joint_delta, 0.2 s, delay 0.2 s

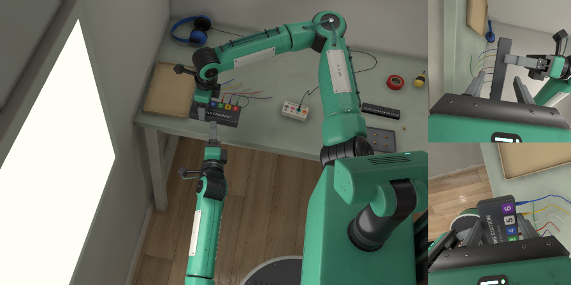R joints -45 105 44 111 100 -85 33, 493 -461 132, -1 0 -100, -4 -100 0, 70. L joints 50 -7 -78 89 -159 14 -64, 453 -386 116, 18 -98 0, 0 0 100, 60. Torso joints 540. Camera 346 428 1314, 7 -54 -84, -98 -19 4

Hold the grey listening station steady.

R500501500500501498500490 L508432501412505485493500
